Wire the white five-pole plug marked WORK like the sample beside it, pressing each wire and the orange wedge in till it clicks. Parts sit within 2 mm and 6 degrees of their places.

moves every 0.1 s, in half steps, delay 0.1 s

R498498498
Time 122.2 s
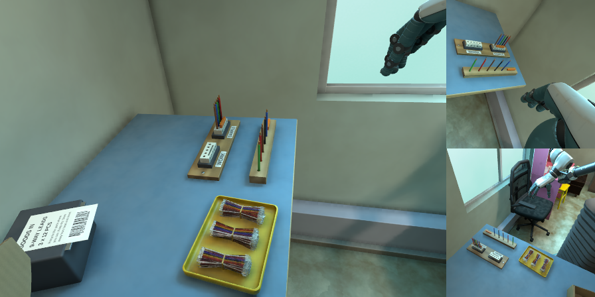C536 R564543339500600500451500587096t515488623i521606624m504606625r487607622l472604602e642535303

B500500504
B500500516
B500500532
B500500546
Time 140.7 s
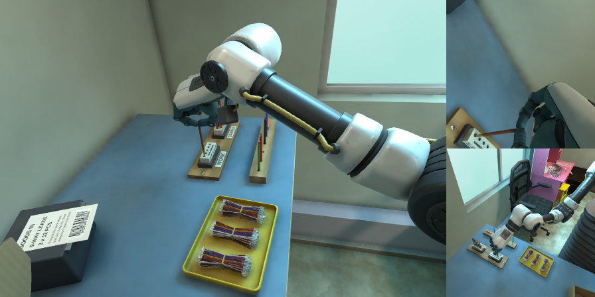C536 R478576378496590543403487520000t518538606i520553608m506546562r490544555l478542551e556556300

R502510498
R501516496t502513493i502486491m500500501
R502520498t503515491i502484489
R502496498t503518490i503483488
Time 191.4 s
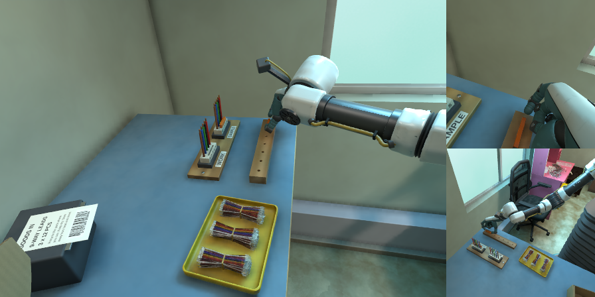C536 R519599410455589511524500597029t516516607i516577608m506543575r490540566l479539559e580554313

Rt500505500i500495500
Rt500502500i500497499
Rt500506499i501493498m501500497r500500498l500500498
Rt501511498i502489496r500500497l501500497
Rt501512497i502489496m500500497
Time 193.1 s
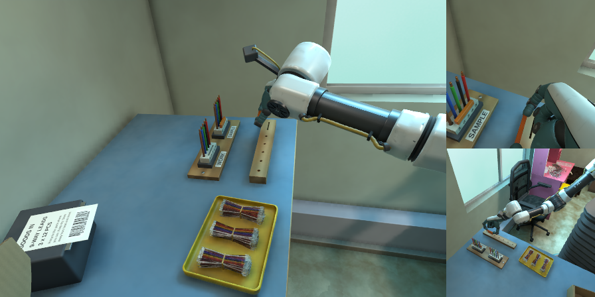C536 R508589399455589511525500597025t516520607i517573607m506544564r490542557l478541551e576557307

R423498421
R427500423
R426500433
R423502451
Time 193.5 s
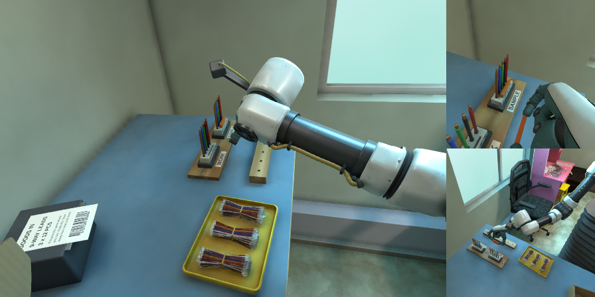C536 R493589384455589511525500597025t516520607i517573607m506545563r490542556l478542551e563560296

R433502472
R452504491
R476502500
R492498501500500502500
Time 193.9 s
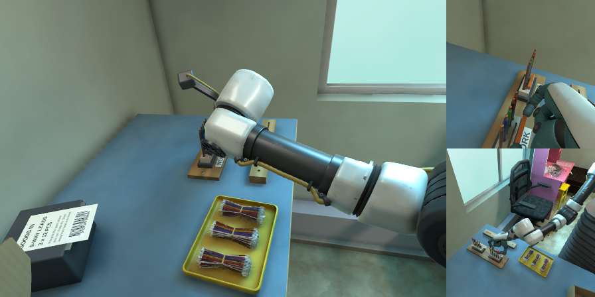C536 R483591381455589511525500597025t516520607i517573607m506545563r490542556l478542551e554558294

hold
hold
R500496498
hold
R496500499
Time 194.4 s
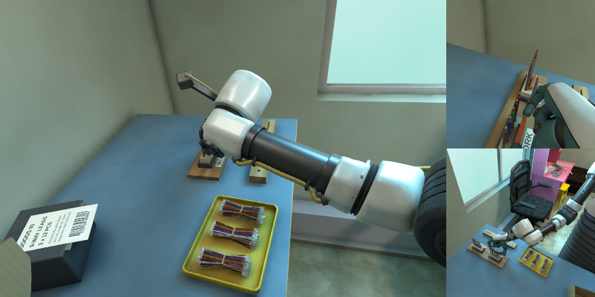C536 R482591381454588511525500597025t516520607i517573607m506545563r490542556l478542551e554558294

R494502499
R492504499500500498500
R496502501
R498504498
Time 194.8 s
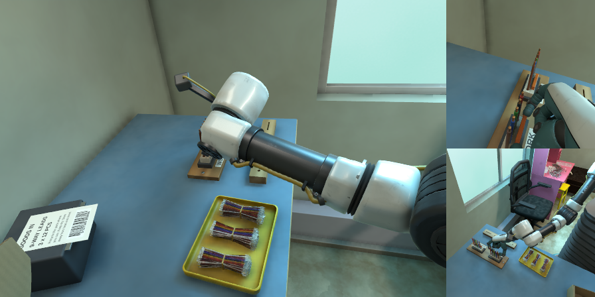C536 R481592382455589511525500597025t516520607i517573607m506545563r490542556l478542551e553557294

R502502498
R501502496
R502504498
R500506498
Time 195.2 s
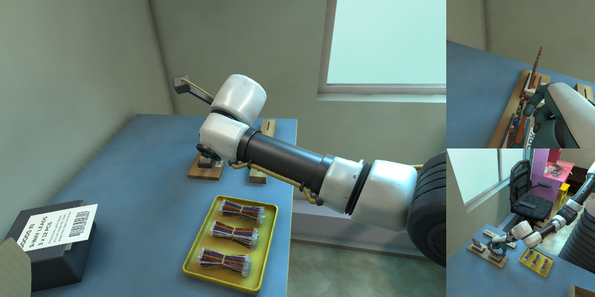C536 R481593382455589511525500597025t516520607i517573607m506545563r490542556l478542551e553557294

R500508498
R500506498
hold
hold
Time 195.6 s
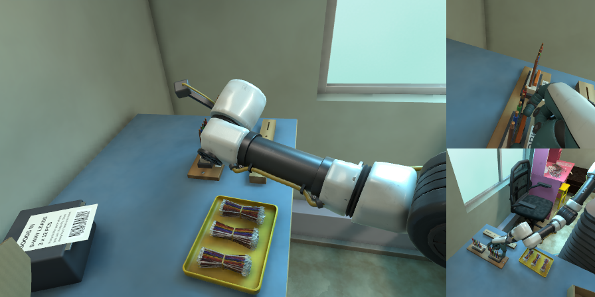C536 R481595382455589511525500597025t516520607i517573607m506545563r490542556l478542551e553557294

hold
Rt501508498i501493498
Rt500501500i500499500
Rt498498500i500502500
Rt498496501i499503500
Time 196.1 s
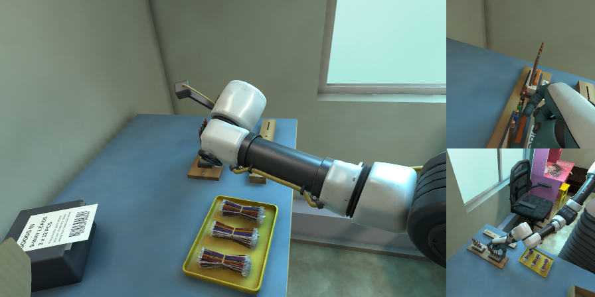C536 R481595382455589511525500597025t517519607i517574608m506545563r490542556l478542551e553557294

Ri500502500
Rt501498501
Rt501500500i500502500m500499504r500500503l501498502
Rm500499506r500499504l500499503
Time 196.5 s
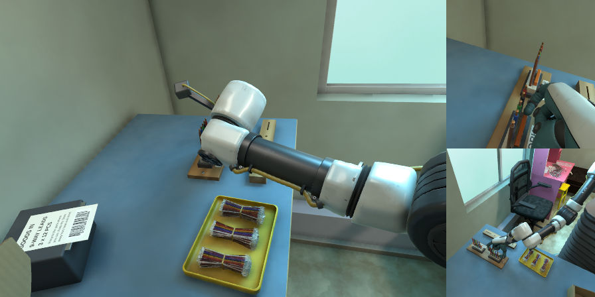C536 R481595382455589511525500597030t515516608i516577608m506545563r490542556l478542551e553557294

R502494498499500496500t500500499r500497504l501498506
R500486498498500486500m500500506r500499505
R498480498497500482500t501507499i501490500m500500506r500499506l501499505
R498478498498500486500t502512499i501488500r500500505
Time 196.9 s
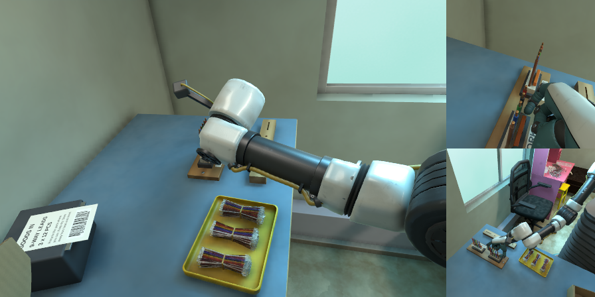C536 R481594382460591510525500597030t516516607i516578607m506544570r490540562l479539557e550556295

R500486498t501507500i500497500
Rt500503499i500498499m500499500r500501500
R502496498t500505498i501495497m500500497r500500497l500500498
Rt501509497i502489496
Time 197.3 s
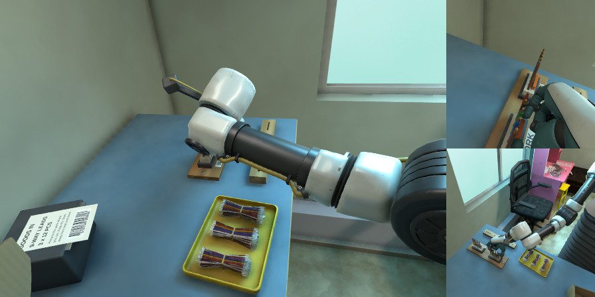C536 R481592382464593509525500597017t517525606i517570607m506543574r490540565l479539559e549555296

R501500496t501510497i501490497m500500497r500500497l501500497
R500500498t500497501i499502502m500500503r500500503l500500502
R500502498t500499501i500500502m500500502r500500502l500500501
R500502498t500495502i499505503m500500502l500500502
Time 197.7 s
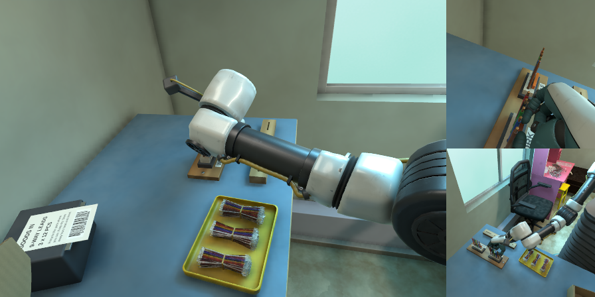C536 R481593382464593509525500597007t517531604i518563606m506543572r490540564l479539558e549555296

R501508496t500498501m500500501r500500501l500500501
R501514496
R501518496m500500501
R501528496t500498502
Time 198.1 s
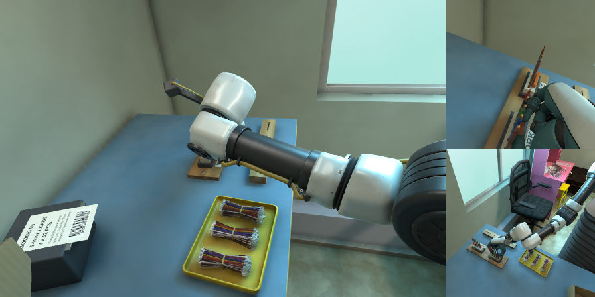C536 R481594382464593510525499597010t517529605i518565607m506543574r490540566l479539559e549555296

R501532496i499502501
R501532496i499502502
hold
Rt499497504i499502503
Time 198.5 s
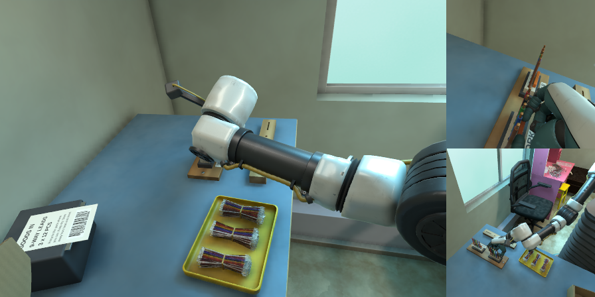C536 R481594382463592511524499597010t518529604i518565606m506543574r490540566l479539559e549555296

Ri499503503
R501528496
R501510496t499497504i499504503
R501486496t498492505i498508503
R511470494t495481506i496521504
R525456490t495480504i496522503
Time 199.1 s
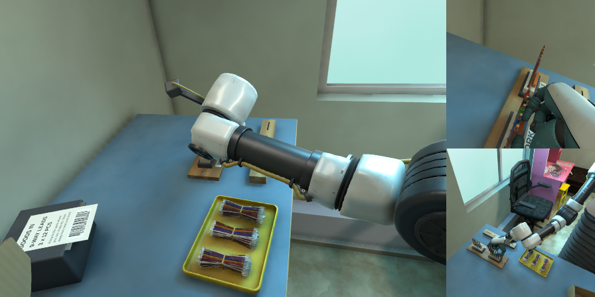C536 R482593382464593509525500597017t517525608i517570609m506543574r490540566l479539559e550555296

R542442485t499490501i499509501
R550428482t501499498i500498499
R548422484
R543424487t501502499
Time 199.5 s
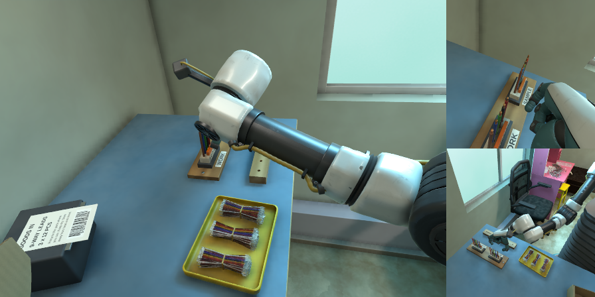C536 R490582380464593510525500597036t515512610i515582611m506543574r490540566l479539559e556558295

R533442491i500499500
R523456494
R511476494
hold
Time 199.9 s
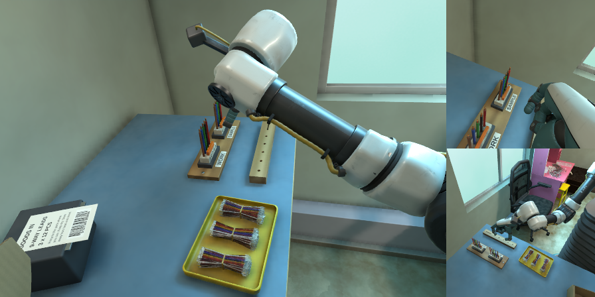C536 R496571379464593509525500597034t515513609i515581610m506543574r490540566l479539559e559559297

hold
hold
hold
hold
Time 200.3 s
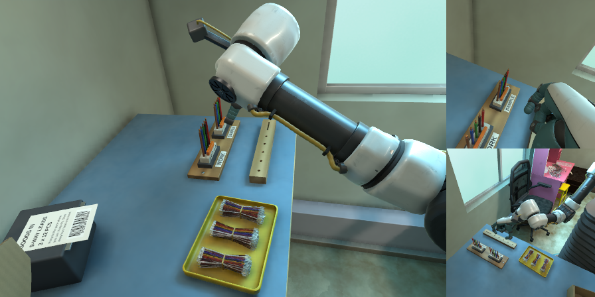C536 R496571378464593509525500597034t515513609i515581610m506543574r490540566l479539559e559559297

hold
hold
hold
hold
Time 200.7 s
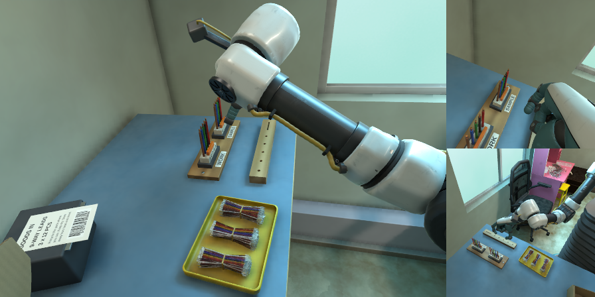C536 R496571378464593509525500597034t515513609i515581610m506543574r490540566l479539559e559559297

done
